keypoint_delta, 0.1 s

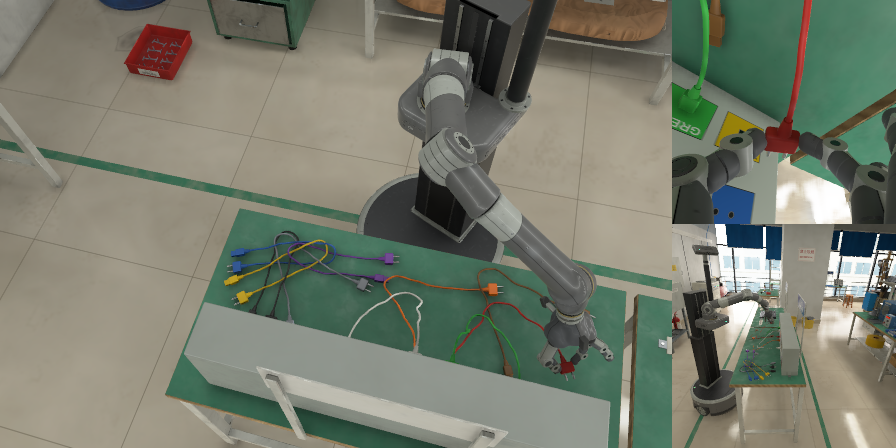R 499 1533 451, 15 92 -35, 93 -1 37, 29, tips 0 -29 175, 30 100 175, 0 24 177, -30 100 174. Base. Camera 2471, -4 87 49, 100 5 0

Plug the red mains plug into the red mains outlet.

R468473513494500508470501483t500537483i500500500m500448469r500499500
